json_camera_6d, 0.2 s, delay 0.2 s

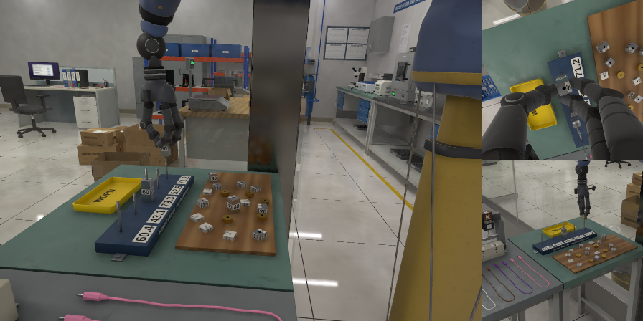R -235 -60 888, 3 95 32, 91 10 -40, 7, tips 0 -18 176, 15 20 179, -15 3 176. Base. Camera 373, 3 -95 -31
{"arm": {"position": [-0.235, -0.060, 0.888], "rotation": [0.412, -0.301, 0.860, 0.911, 0.104, -0.400], "gripper": 0.007, "thumb": [0.000, -0.018, 0.176], "index": [0.015, 0.020, 0.179], "middle": [-0.015, 0.003, 0.176]}, "base": [0.000, 0.000, 0.000]}

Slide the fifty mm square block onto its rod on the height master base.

{"arm": {"position": [-0.235, -0.033, 0.897], "rotation": [0.412, -0.302, 0.860, 0.910, 0.104, -0.400], "gripper": 0.000, "thumb": [0.000, -0.006, 0.171], "index": [0.015, 0.001, 0.171], "middle": [-0.015, 0.000, 0.174]}, "base": [0.000, 0.000, 0.000]}
